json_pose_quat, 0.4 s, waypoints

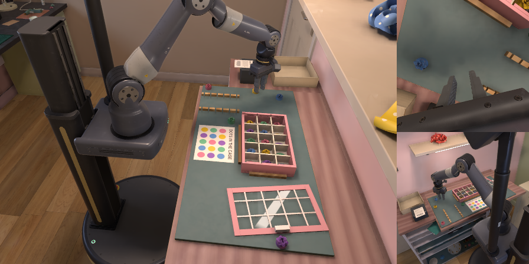R 543 252 83, 0 -1 -100, -72 -70 1, 28. Base. Camera 391 -794 734, -8 75 -66, 99 10 0
{"arm": {"position": [0.543, 0.252, 0.083], "rotation": [0.003, 0.921, -0.388, 0.000], "gripper": 0.028}, "base": [0.000, 0.000, 0.000]}

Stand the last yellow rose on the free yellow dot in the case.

{"arm": {"position": [0.539, 0.327, 0.070], "rotation": [0.001, 0.922, -0.388, -0.001]}}
